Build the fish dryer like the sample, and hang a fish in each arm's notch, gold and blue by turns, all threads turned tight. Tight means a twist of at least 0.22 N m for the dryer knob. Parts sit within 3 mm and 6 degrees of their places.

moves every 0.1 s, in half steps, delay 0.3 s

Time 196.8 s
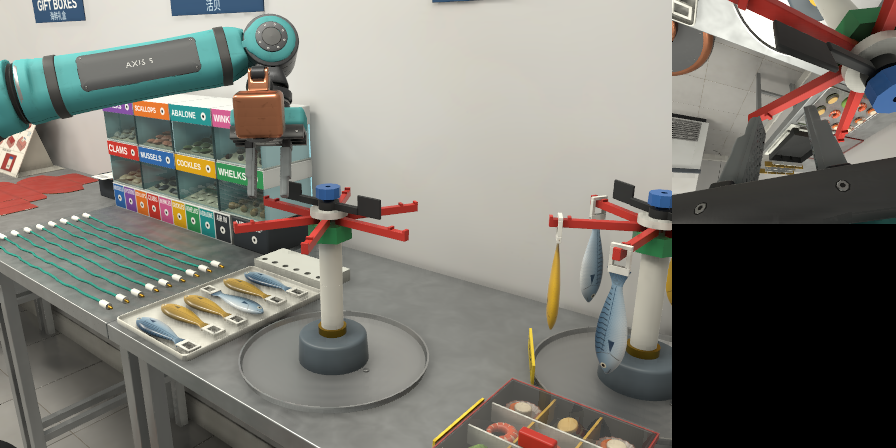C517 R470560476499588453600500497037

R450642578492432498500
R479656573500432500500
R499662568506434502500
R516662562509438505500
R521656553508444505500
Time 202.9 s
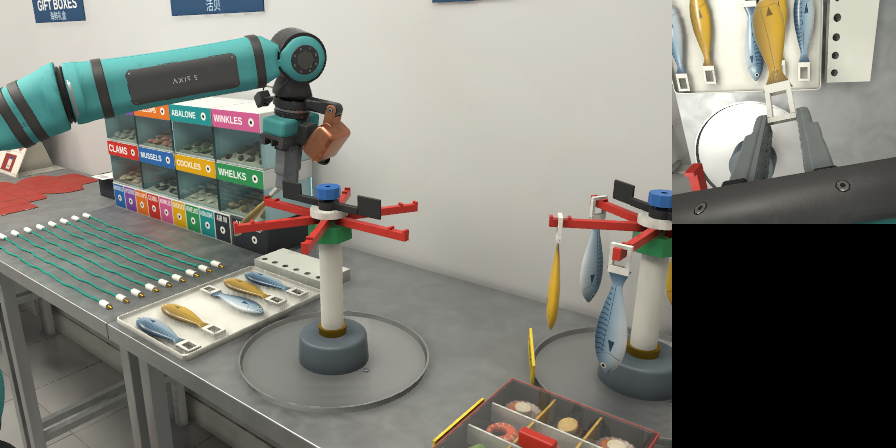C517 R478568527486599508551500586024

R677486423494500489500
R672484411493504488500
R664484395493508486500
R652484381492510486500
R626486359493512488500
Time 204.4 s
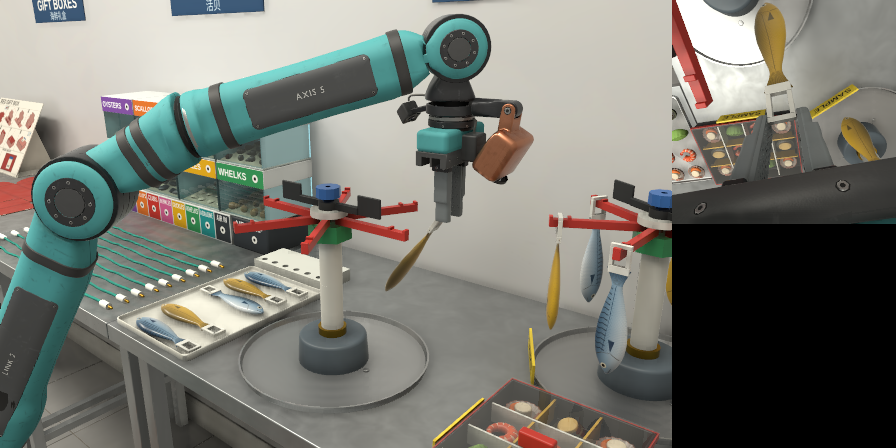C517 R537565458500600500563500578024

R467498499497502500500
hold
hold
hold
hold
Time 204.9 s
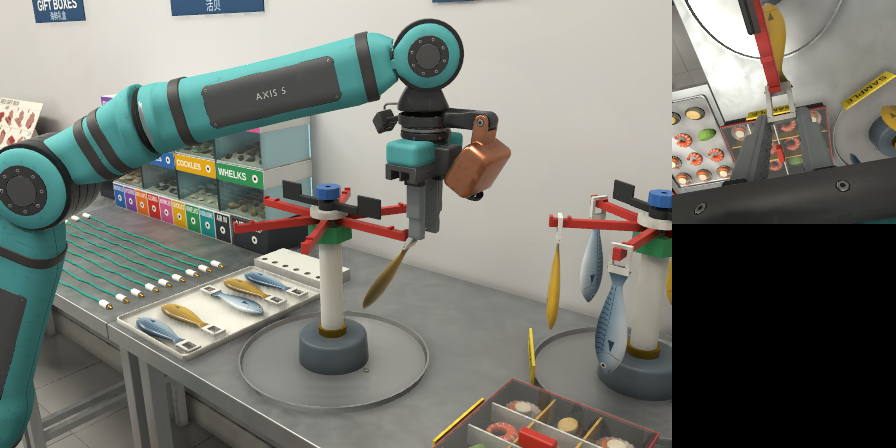C517 R527566448500600500567500574024

R497496503
hold
R496494504
hold
R496494504
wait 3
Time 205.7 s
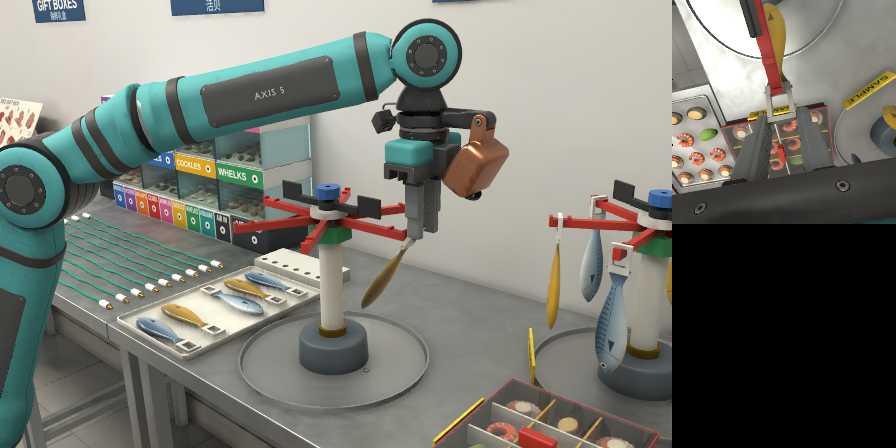C517 R526566448500600500567500574024

R485498511
R475498520
R466498528
R463498531
R472498523495500494500
R481498515489500488500
R490498507484500482500
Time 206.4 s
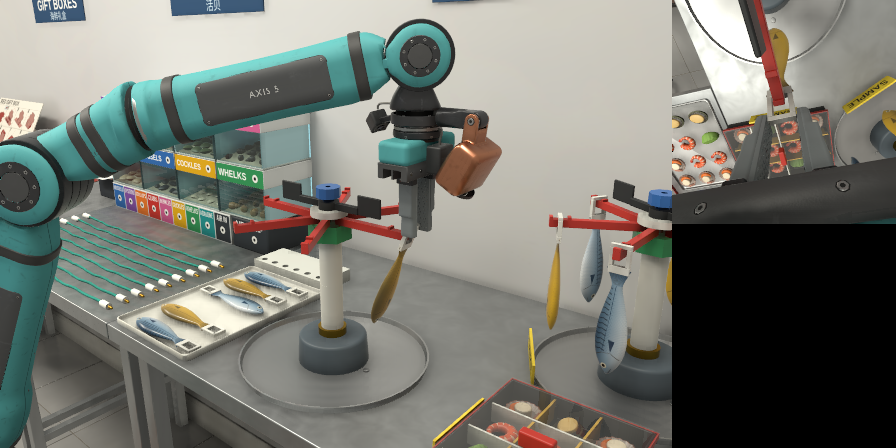C517 R524566451500600500567500574024

R493496504481500479500
R496498501480500478500
R496496501481500476500
R497498500481500476500
R496496501480500478500
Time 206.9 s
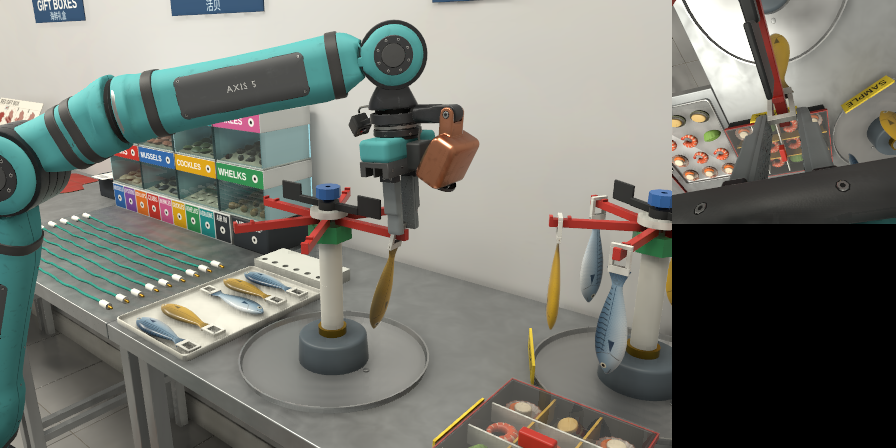C517 R521566453507599493567500574024

R497496503479500476500
R497496503479500476500
R496494501480500478500
R496496501480500478500
R496496501480500478500
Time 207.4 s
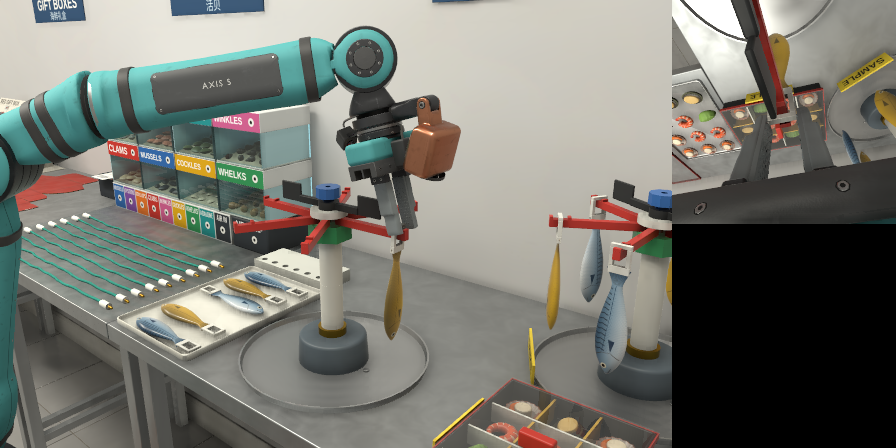C517 R521566453522595480567500574024

R496496501480500478500
R497498503484500479500
R497500503488500484500
hold
R496498501495500494500
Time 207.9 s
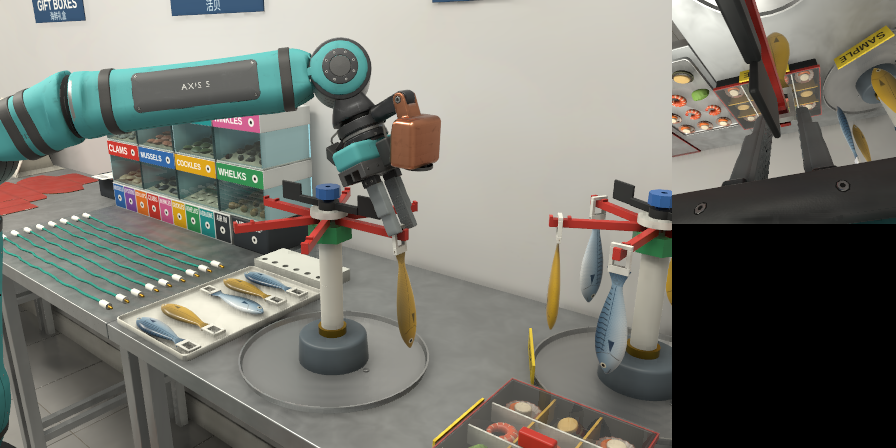C517 R521566453536587467567500574024

R496498501
hold
hold
hold
hold
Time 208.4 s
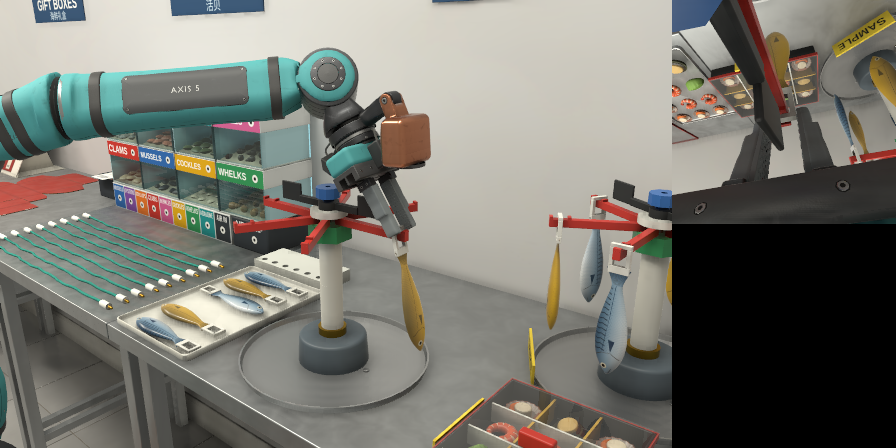C517 R520567453542583462567500574024

hold
R499498499
hold
hold
R497498500500500500513
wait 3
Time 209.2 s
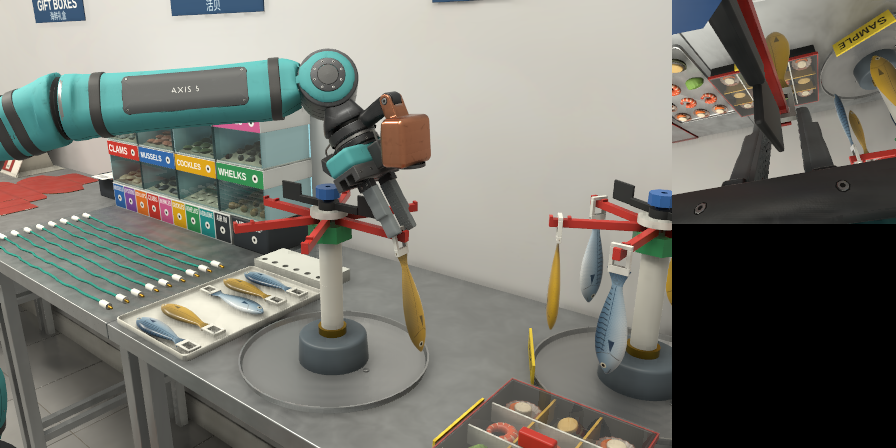C517 R521567453542582462567500574024

R494482503
R488456508
R469430528503502503500
R441412559505506506500
R414412595508508509500
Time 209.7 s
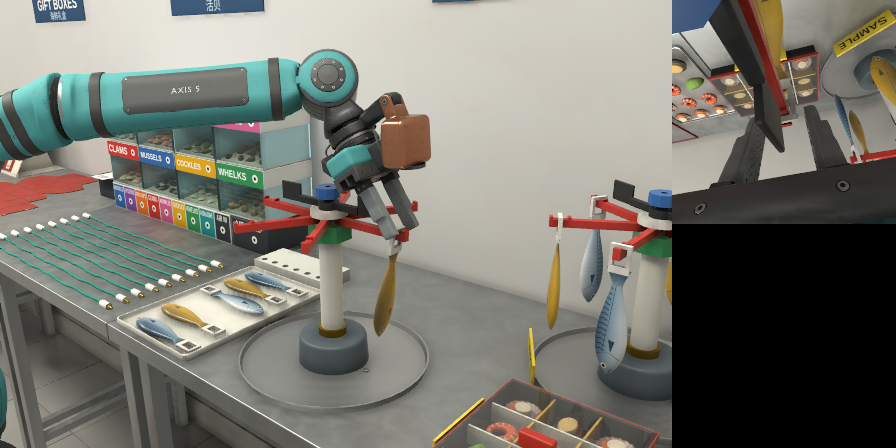C517 R521567453542582462567500574037

R395424622510512510500
R387448640511512512500
R388472651511514511500
R393500659511514511500
R402524664513516512500
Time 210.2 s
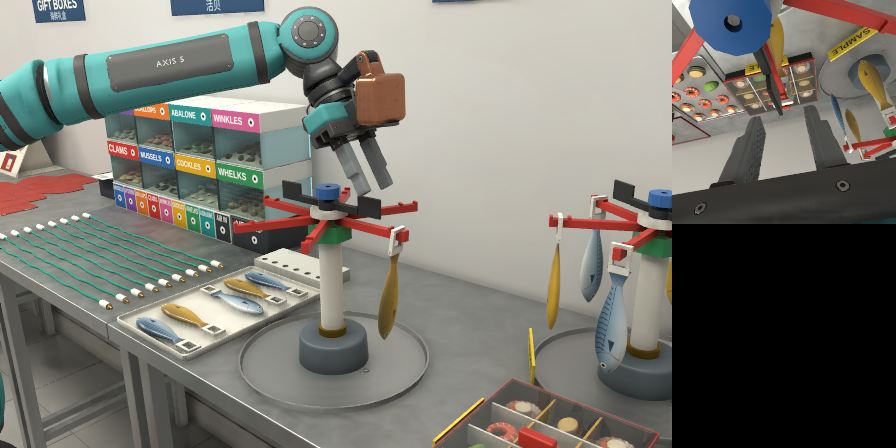C517 R510552465538585463570500572037

R411548665515516511500
R419570661516514512500
R429594655517510514500
R438616643520504516500
R452638625524498519500
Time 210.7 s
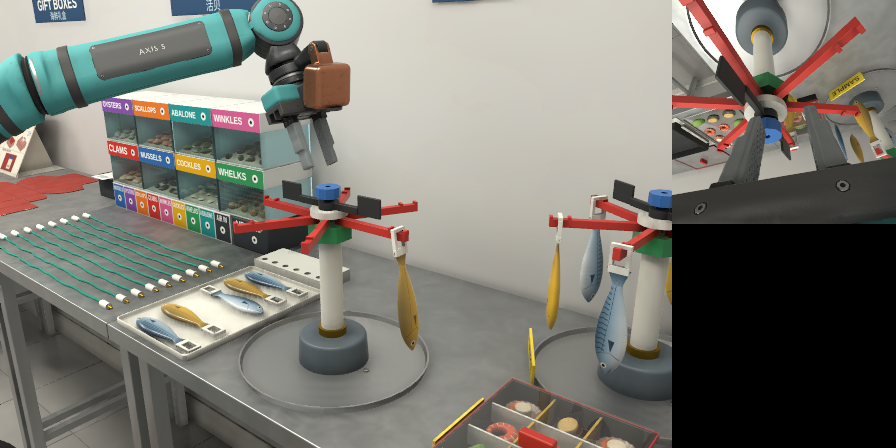C517 R490552495528590467576500564037

R466656605527492521500
R480672584527488524500
R493682566528484525500
R501686552528480526500
R503682542527480524500
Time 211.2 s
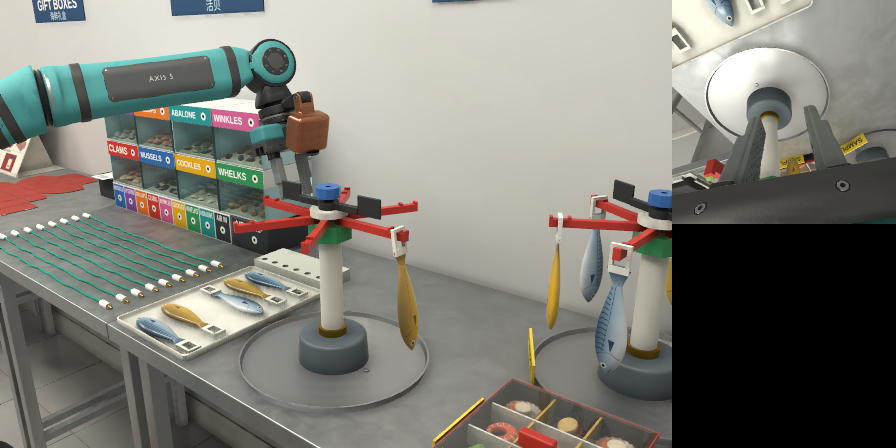C517 R479574522518596478578500563037

R503660530522482520500
R500628520517488514500
R500588511
R498548504
hold
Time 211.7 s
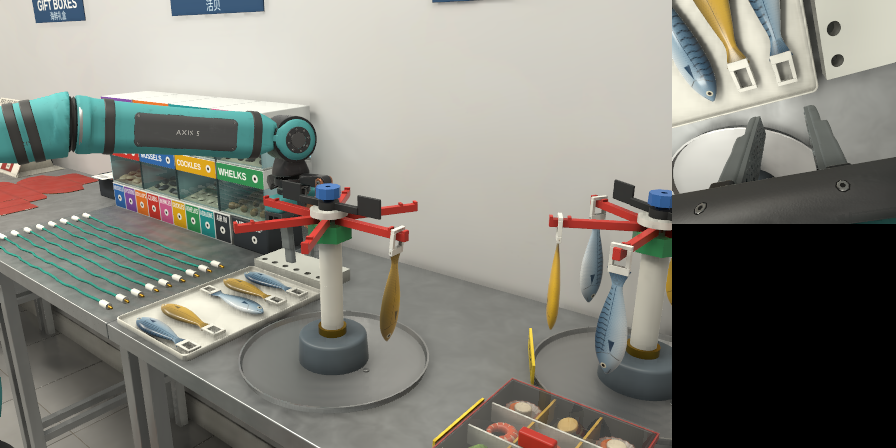C517 R479609533503600496570501572037

hold
hold
hold
hold
hold
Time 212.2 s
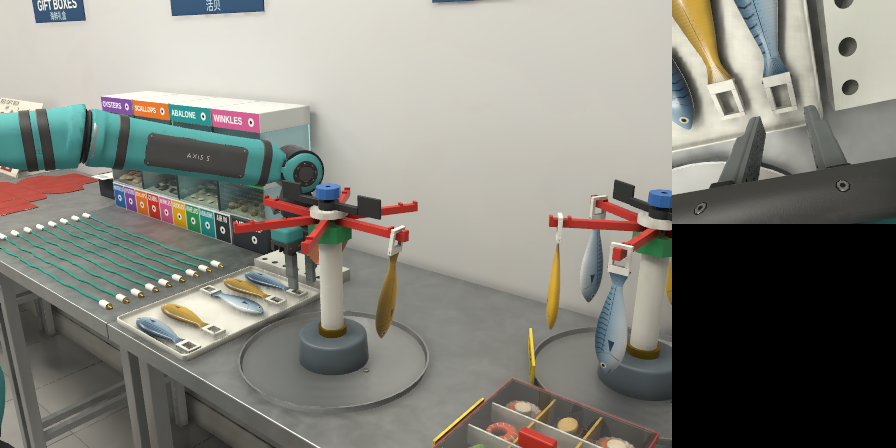C517 R479620534500600500568500574037

hold
hold
R500498497
hold
hold
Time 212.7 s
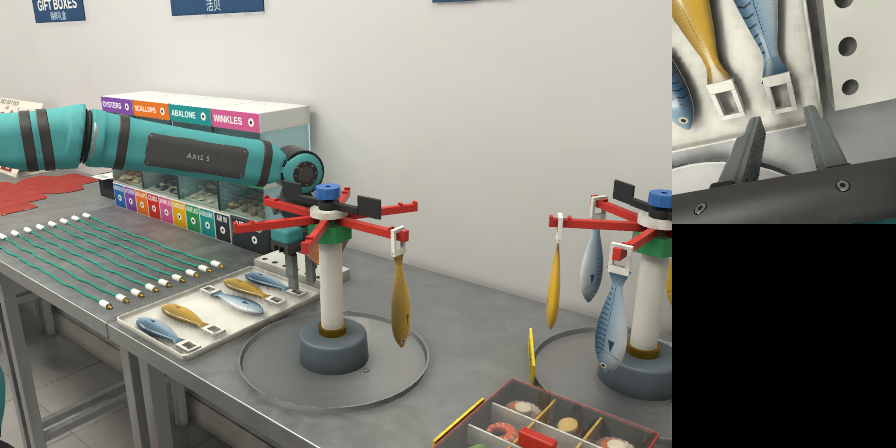C517 R479621534500600500568500573037

hold
hold
hold
hold
hold
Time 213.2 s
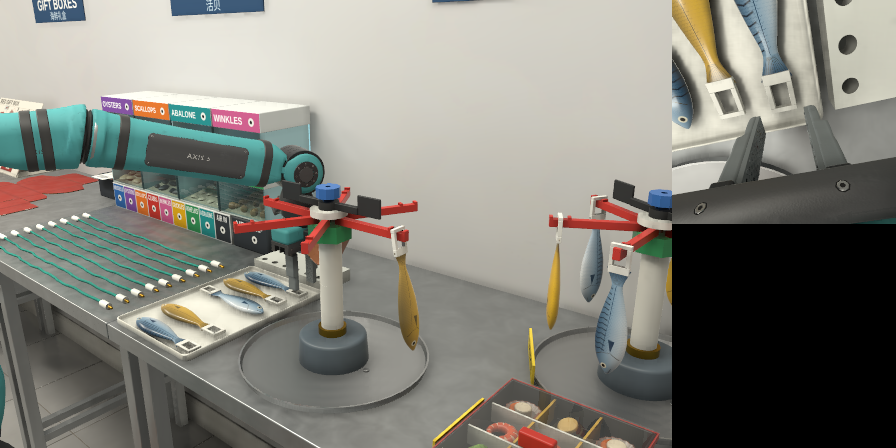C517 R480621534500600500568500573037

R499514501
R497530503
R497540503
R497540503
R497526500
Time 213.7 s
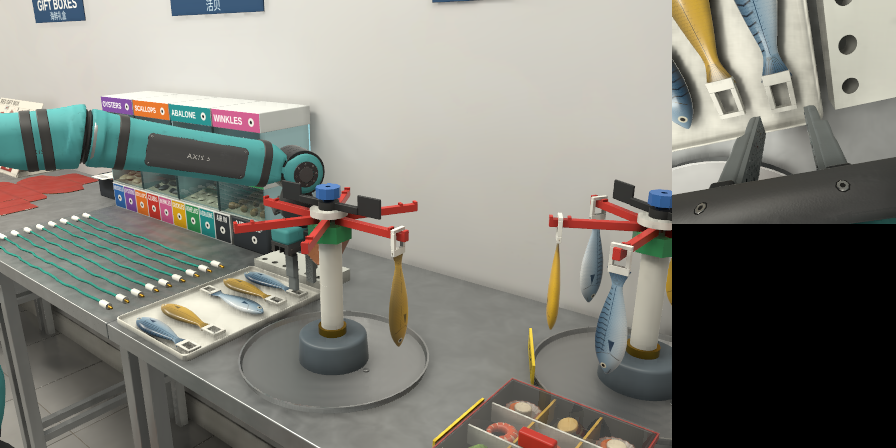C517 R480621534500600500568500573037

hold
hold
R499498499500498500497
hold
R499498499500500500497
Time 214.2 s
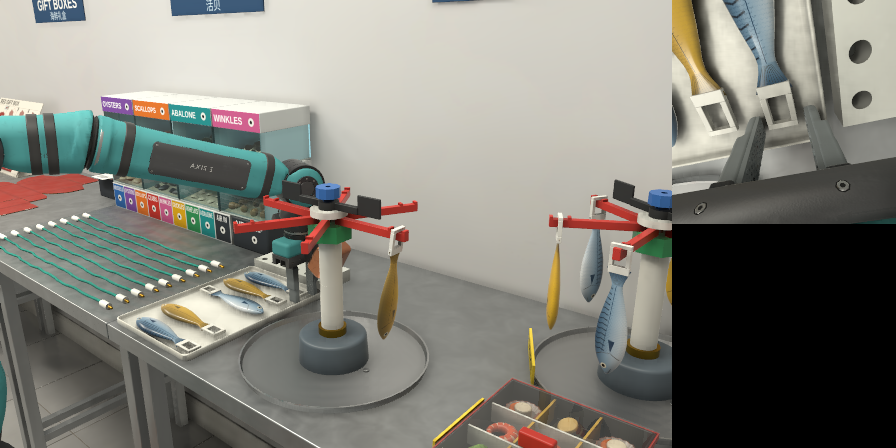C517 R479628535500600500568500573037

hold
R497498500500500500497
hold
R499498501500500500497
hold
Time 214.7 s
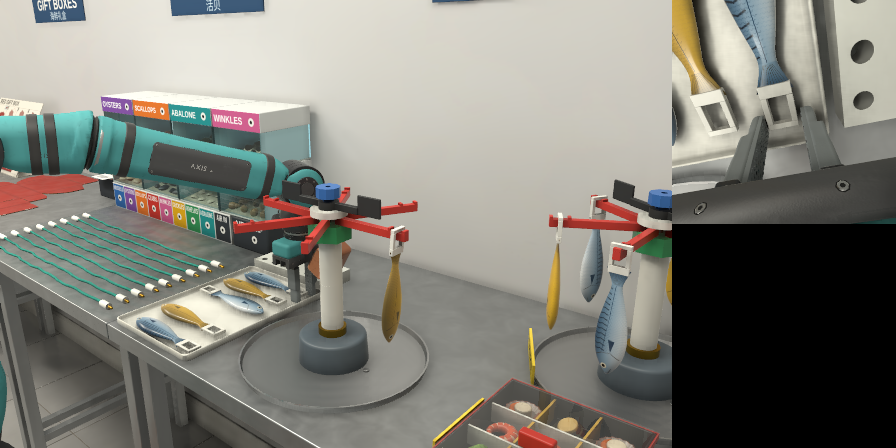C517 R479628534500600500568500574028

R499498499500500500497
hold
hold
hold
hold
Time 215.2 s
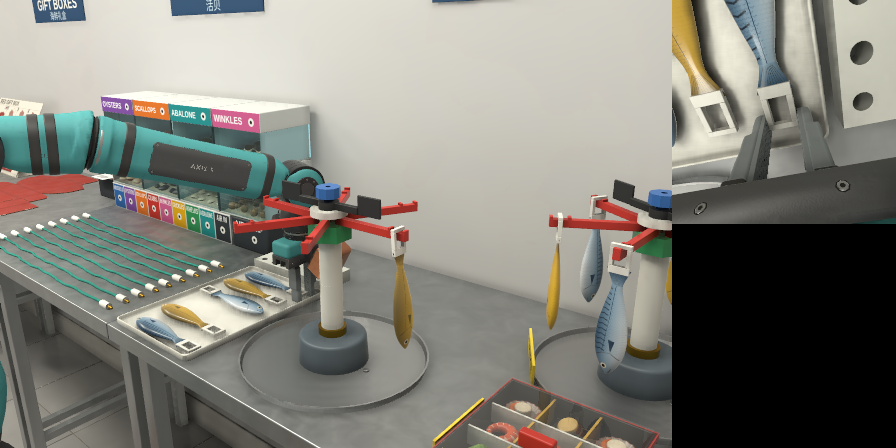C517 R479628535500600500568500574025

R499492499
R499470499
R497442500
R491404505
R487376512
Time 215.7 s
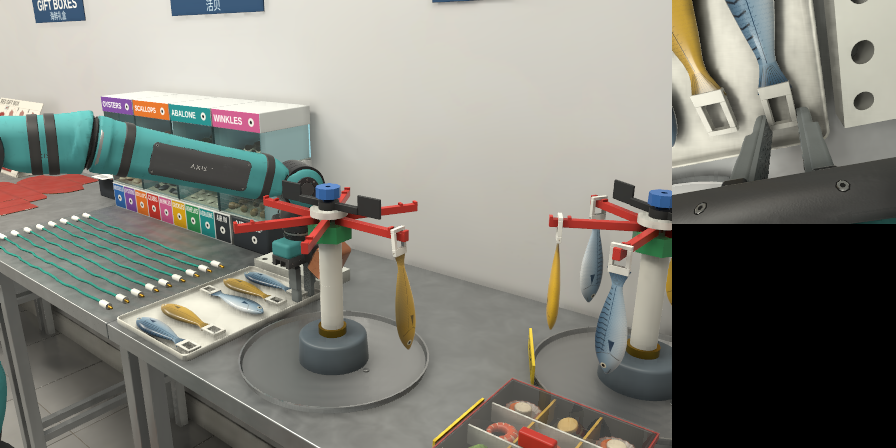C517 R479628535500600500567500574024

R479360519
R473354524
R466352528
R460354534
R456356535
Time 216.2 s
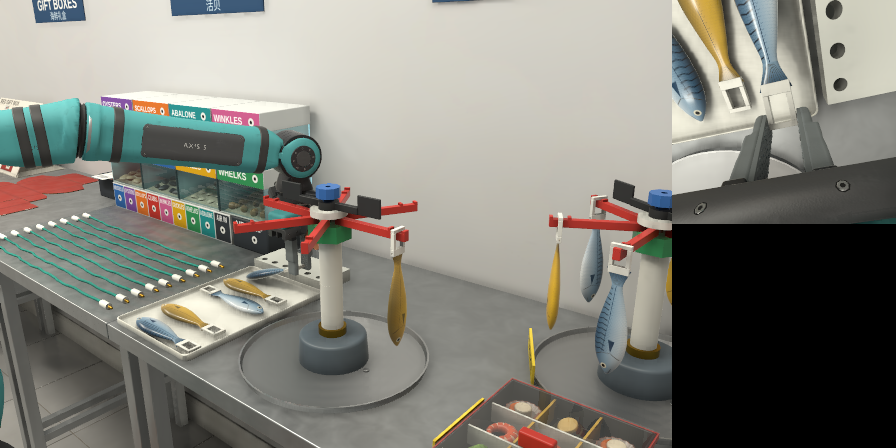C517 R478608536500600500567500574024

R460360536
R481368523500492500500
R513384505500482500500
R565420476500466500500
R610456448500454500500
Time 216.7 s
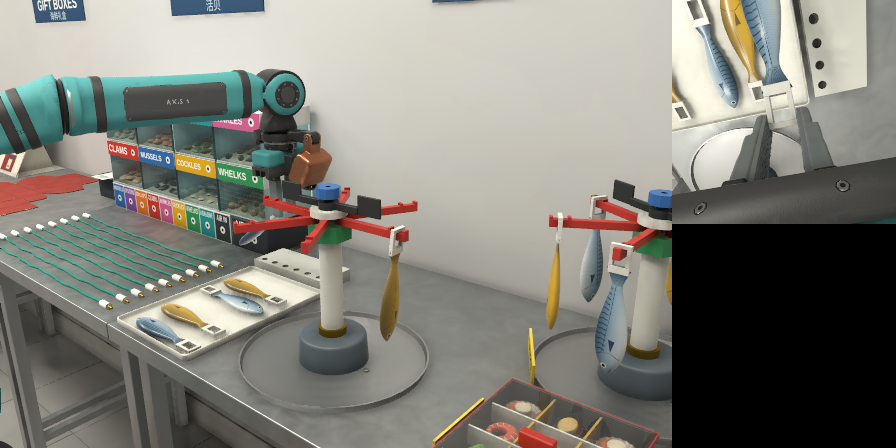C517 R471583542500600500567500574024

R643482426500446500500
R656494410500442500500
R655496401500440500500
R651496394500440500500
R646496389500440500500
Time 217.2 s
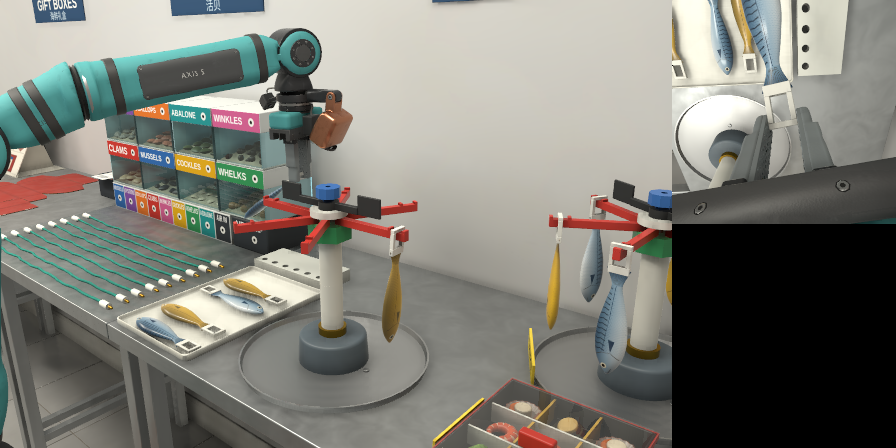C517 R483568538500600500550500587024

R641494384500440500500
R636494378500442500500
R632492375500442498500
R623492373500444500500
R608490380500448500500
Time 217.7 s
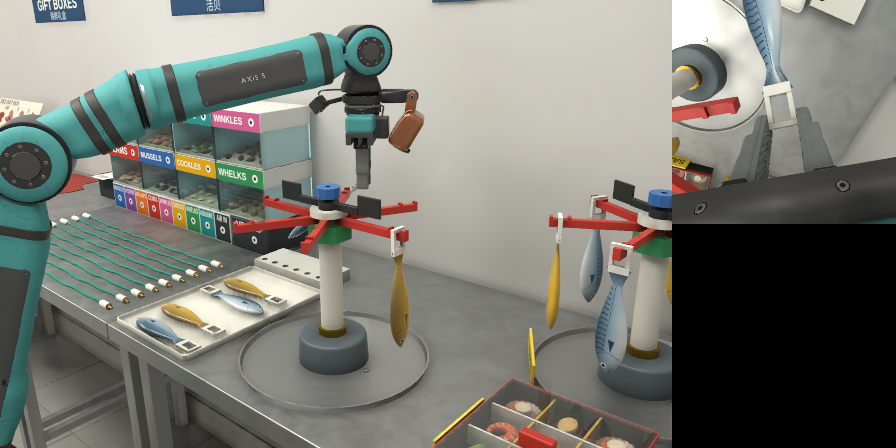C517 R513567518500600500512500599024

R562492400500460500500
R516494428498472500500
R486494457
hold
hold
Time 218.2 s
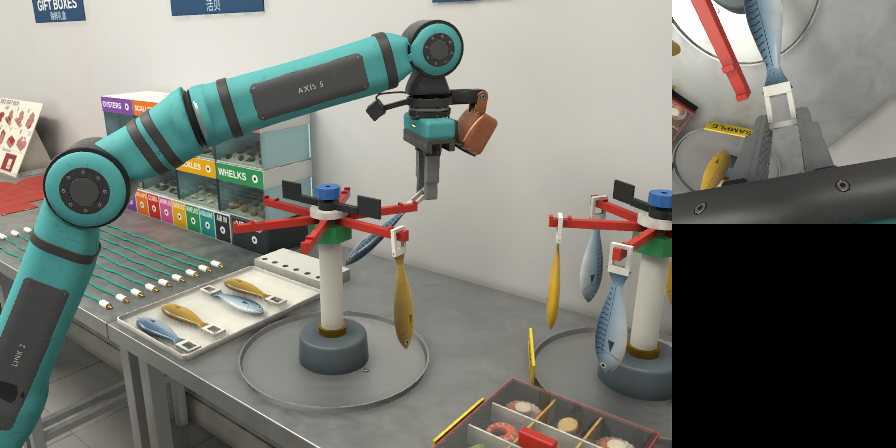C517 R537566493499600501474499597024

R498500499500500500500
hold
R496496501
hold
hold
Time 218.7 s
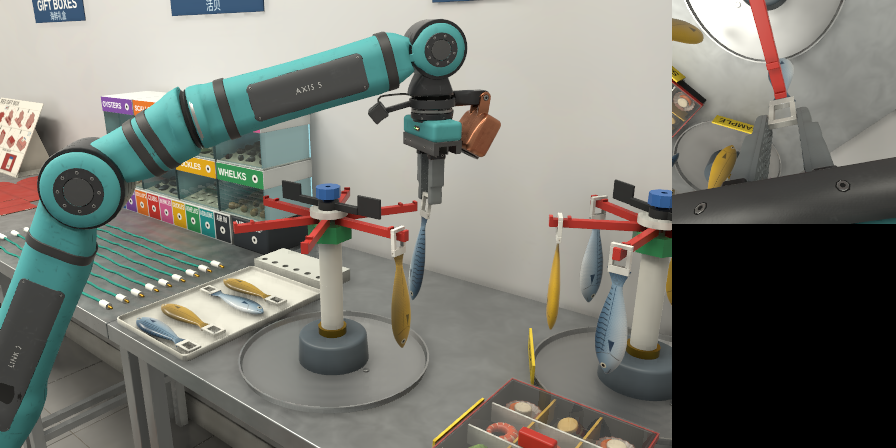C517 R535566489500600500470500595024

R495496503
R495494503
hold
R495496503
hold
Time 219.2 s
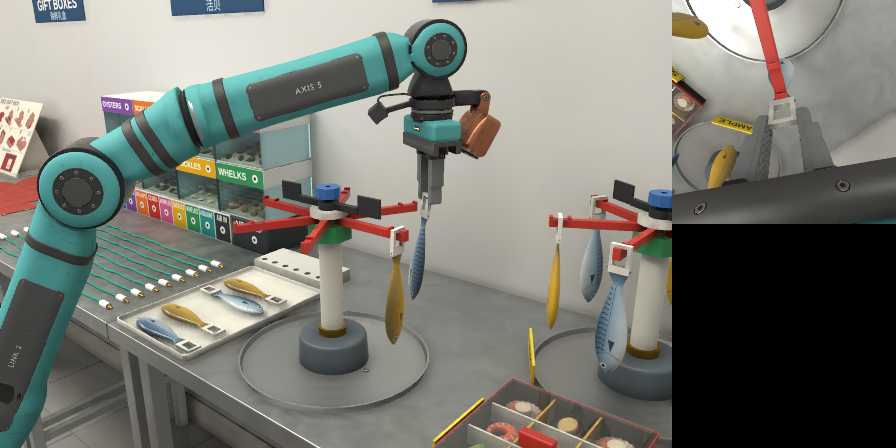C517 R535566489500600500470500595024

hold
hold
hold
hold
hold
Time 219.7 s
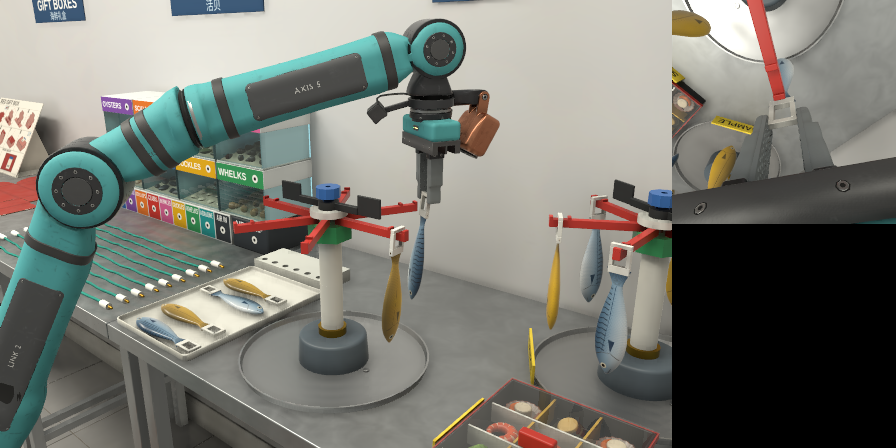C517 R535566490500600500470500595024

hold
hold
R488498498
R476500497
R466500494
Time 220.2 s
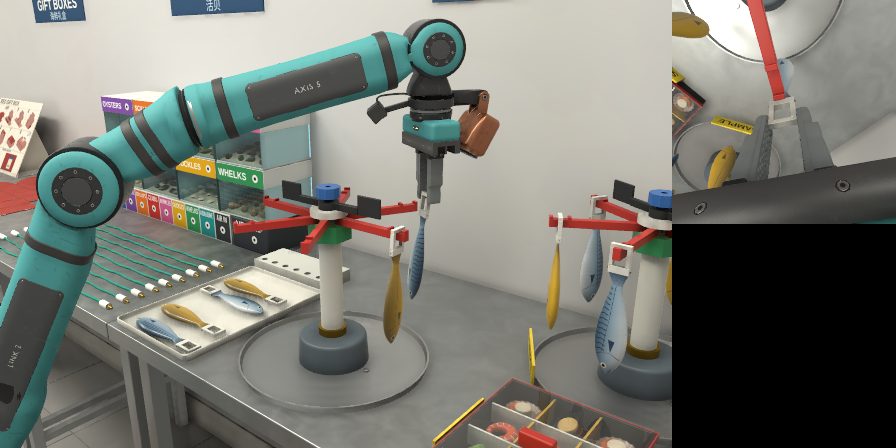C517 R535566490500600500470500595024

R461498490501498498500
R465500491501498496500
R470500490503500490500
R479502493505500485500
R487502496506500481500
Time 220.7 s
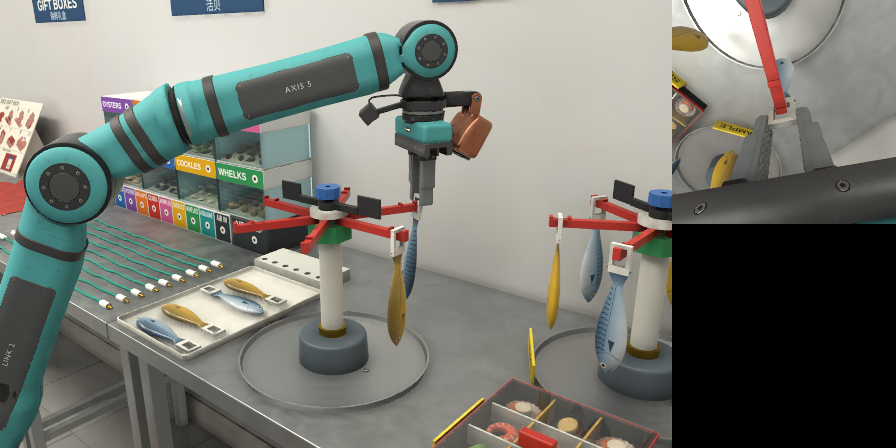C517 R531566489500600500470500595024

R492504498506500483500
R494506498503500484500
hold
hold
hold
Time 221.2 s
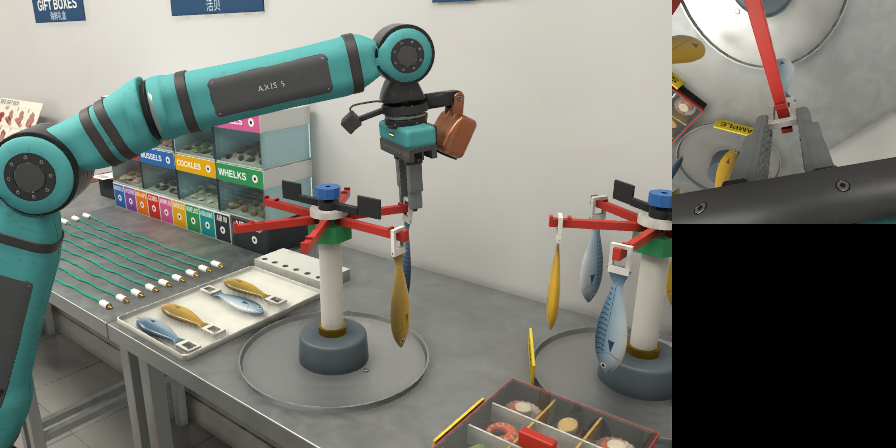C517 R527567487508600503469499595024

hold
R497498501
hold
hold
hold
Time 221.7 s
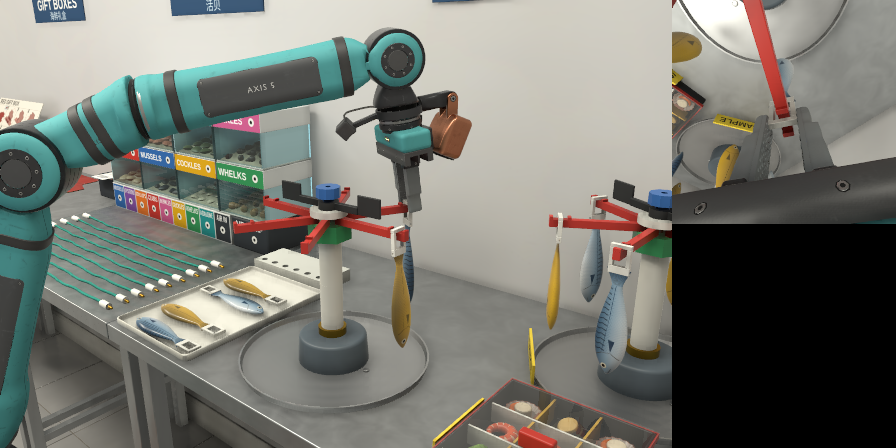C517 R527568487513599504469500595024

hold
hold
hold
hold
hold
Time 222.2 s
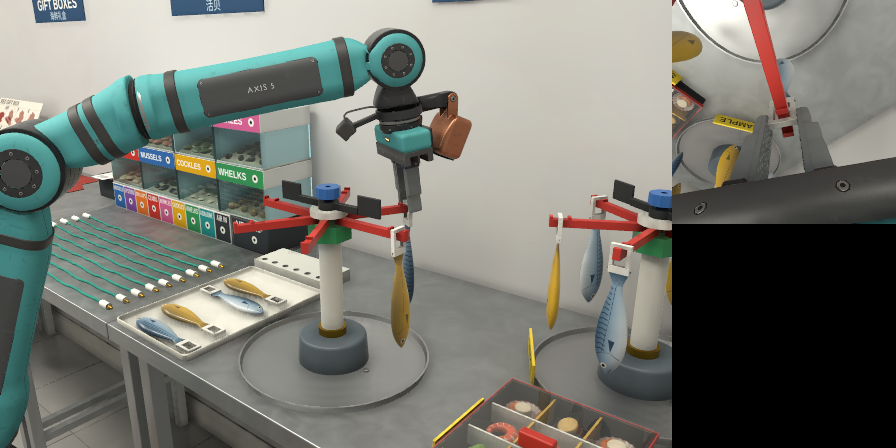C517 R527568487513599504469500595024

hold
hold
hold
hold
hold
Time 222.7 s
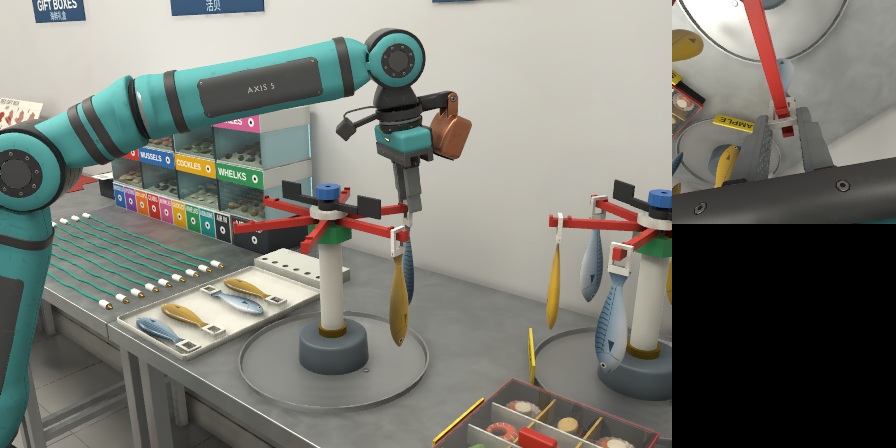C517 R527568487513599504469500595024

R497496501500500500512
hold
hold
R497498501
hold
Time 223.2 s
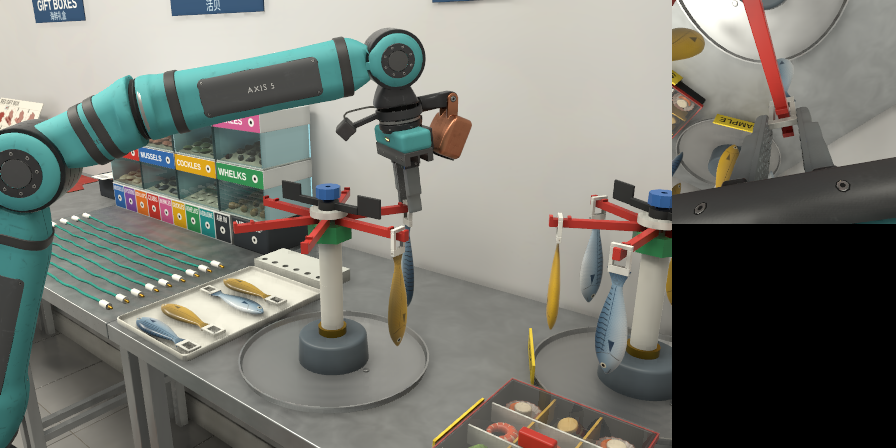C517 R527568487513599504469500595030

R491482501500502500500
R484456505501506498500
R450436518501520498500
R405432535501538496500
R363438550501556496500
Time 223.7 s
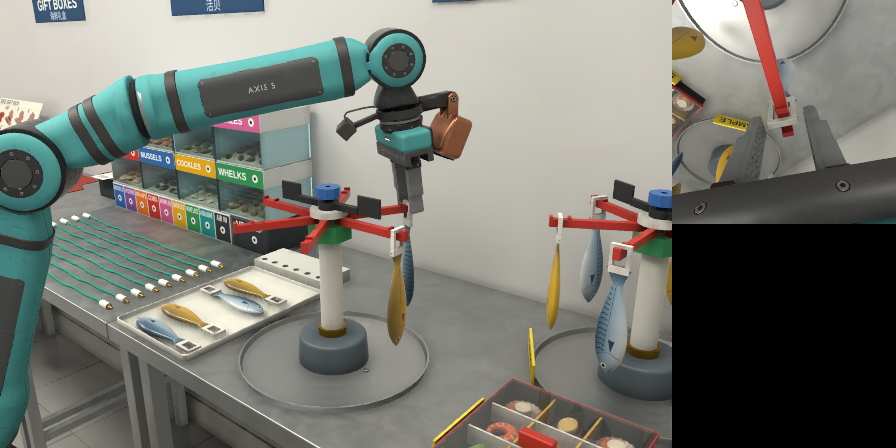C517 R527568487512599504469500595036

R336446558501566494497
R326456562501572496500
R322464561500574496497
R318482555500576500500
R314504544501578504497
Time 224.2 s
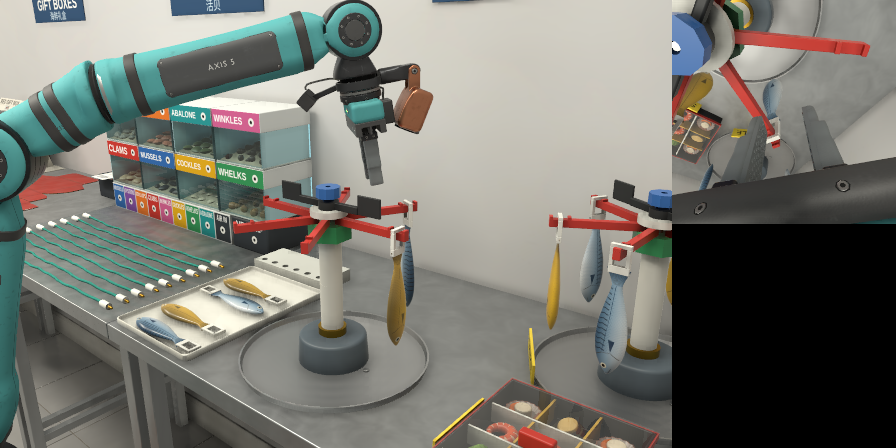C517 R510557494515599501494500600033

R316536529505578511500
R324568512510576516497
R338598496513570518500
R353620483514558519497
R373638468513542518500
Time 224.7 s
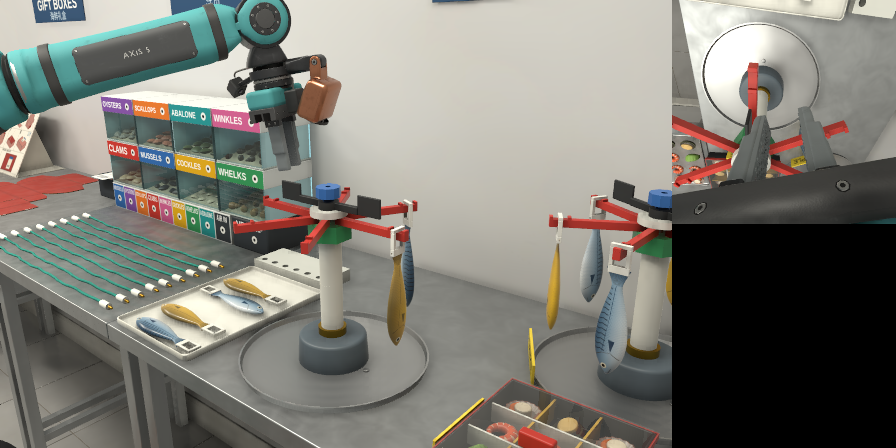C517 R475555504514599494544500590027

R392652457511524515497
R415660447506504508500
R433666440503488503497
R446666434501476501500
R455664435500472500500
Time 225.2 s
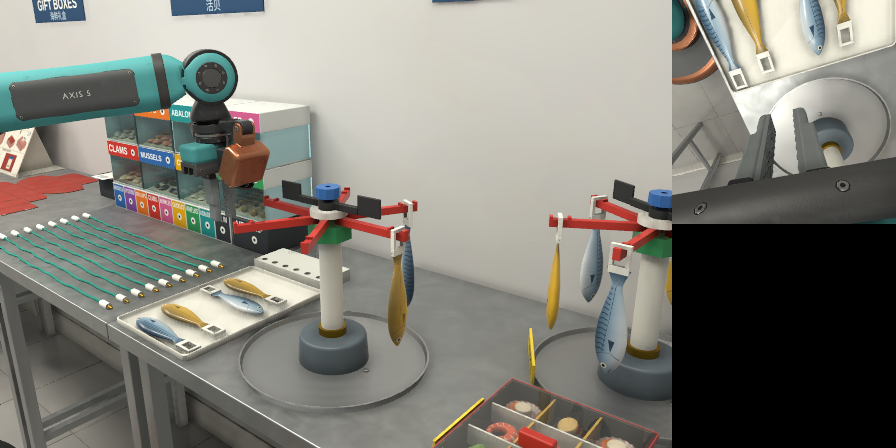C517 R448578500501600499573500568018

R465646445499474499500
R476618462499482499500
R488580479
hold
hold
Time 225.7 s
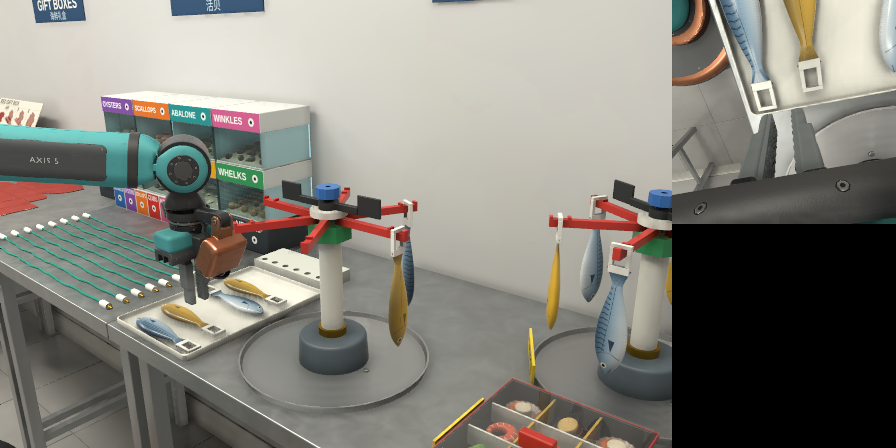C517 R437610489499600501565500576015

R496504498
hold
hold
hold
hold
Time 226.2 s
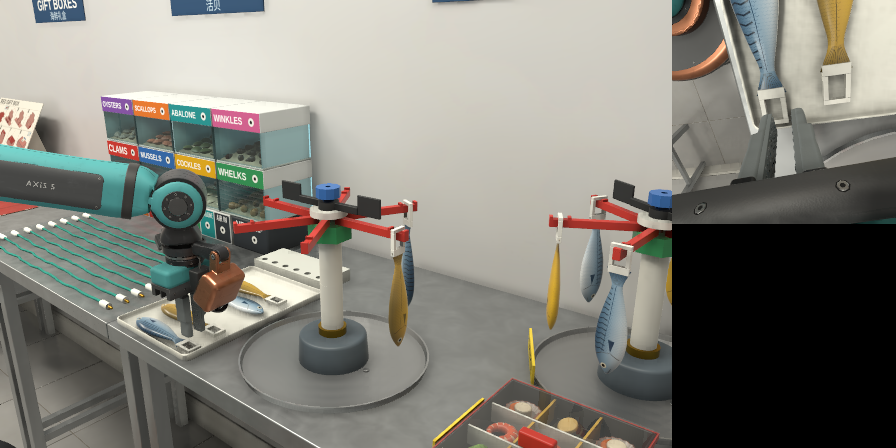C517 R435620486500600500561500579015

R500498500
R502498499
hold
hold
hold
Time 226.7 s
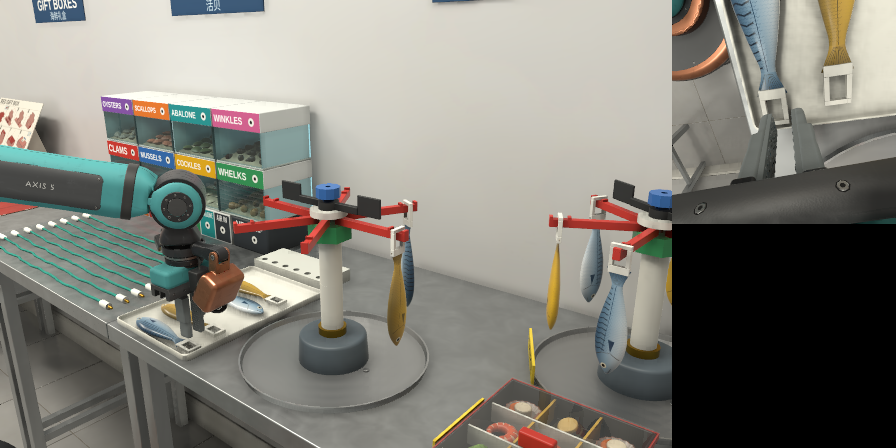C517 R435620486500600500561500579015

R499498498
hold
hold
R497510502500510500500
R496520505500520500500
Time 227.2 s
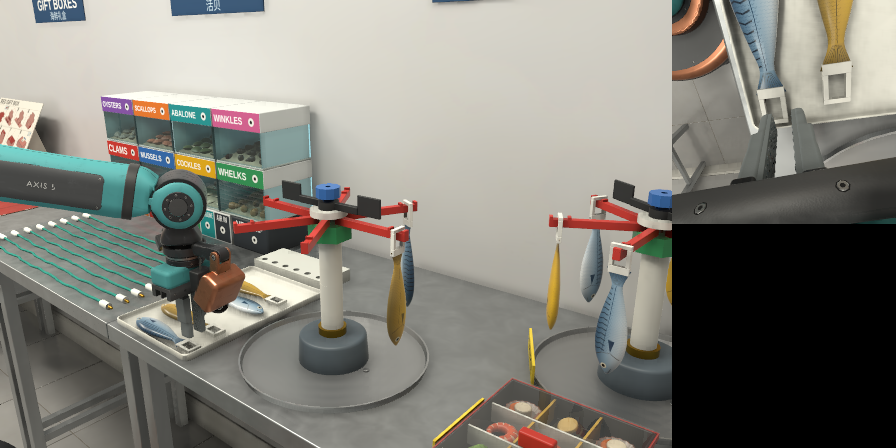C517 R436620486500600500561500579015

R495528507500520500500
R498530504
R499528501
R499524501
R501516504
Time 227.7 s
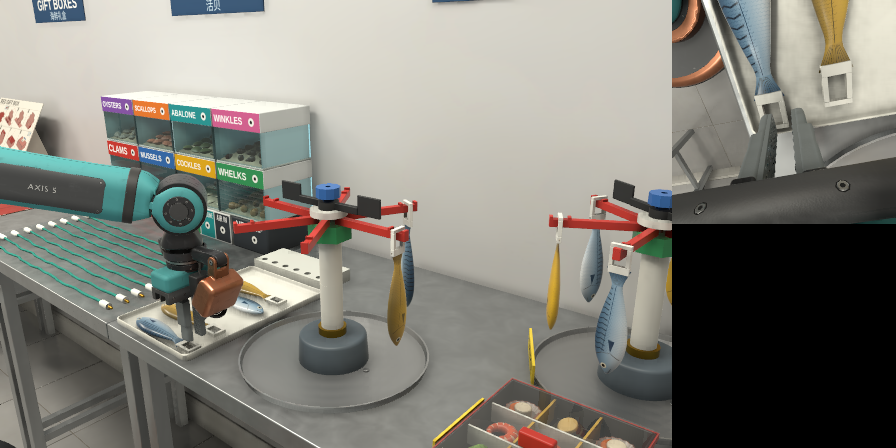C517 R436623487500600500567500574015

R505508509
R511502512
R512500513
R510498510
R503494506
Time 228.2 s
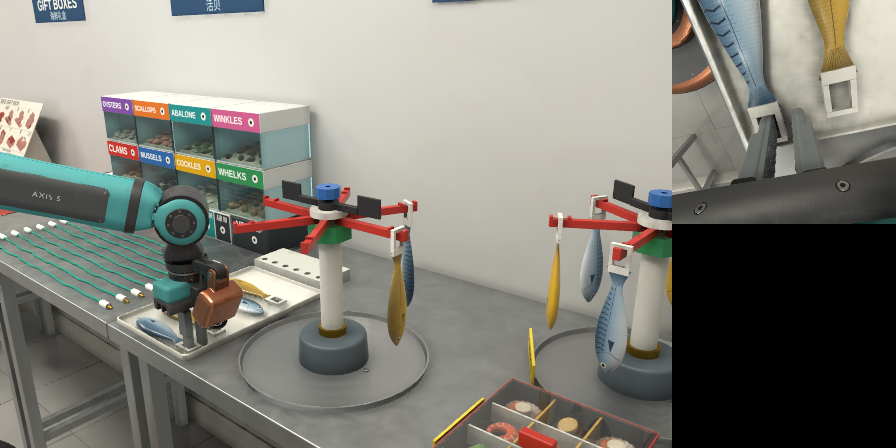C517 R436627487500600500568500573015

R499480499
R493466493500496500500
R489458483500488500500
R485460475500482500521
R488470478501484499500
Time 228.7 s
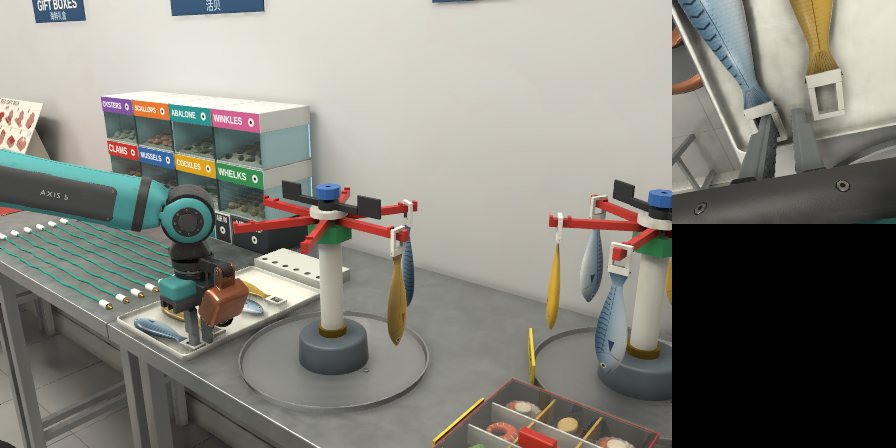C517 R438627489500600500568500573015

hold
hold
hold
hold
R498514501499498498500
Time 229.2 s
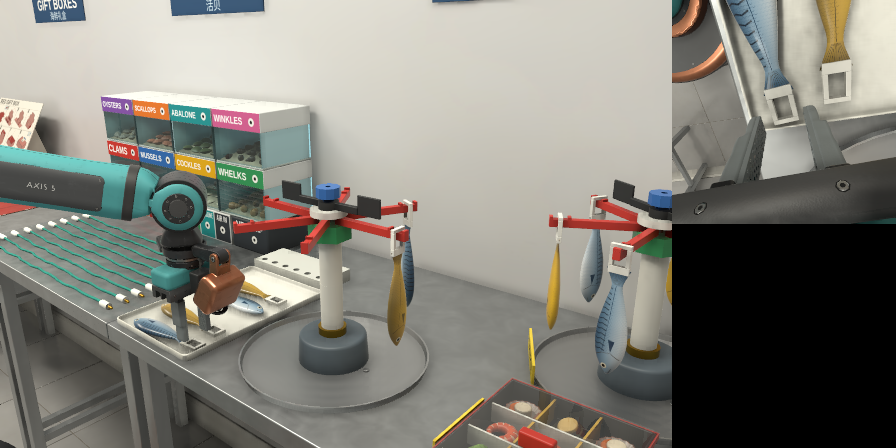C517 R436621486500600501562500578036

R498532501
R498542501
R497540500498498501500
R497528500
hold
